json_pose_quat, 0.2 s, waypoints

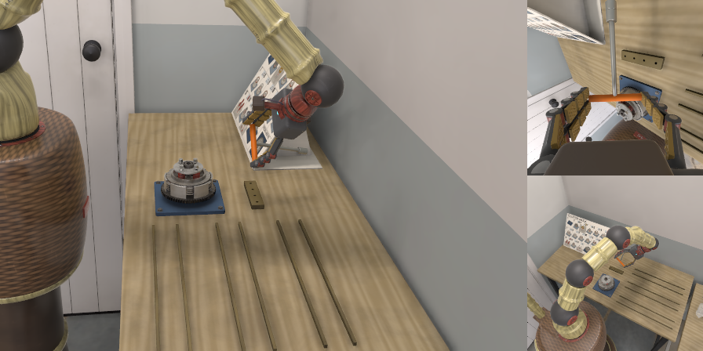R 583 34 988, -39 61 -69, 5 -73 -68, 93. Base. Camera 469 -1273 1544, 10 89 -44, 100 -8 6
{"arm": {"position": [0.583, 0.034, 0.988], "rotation": [0.352, -0.914, -0.096, 0.177], "gripper": 0.093}, "base": [0.000, 0.000, 0.000]}

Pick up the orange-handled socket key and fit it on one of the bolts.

{"arm": {"position": [0.557, 0.037, 1.010], "rotation": [0.380, -0.886, 0.023, 0.264], "gripper": 0.084}}
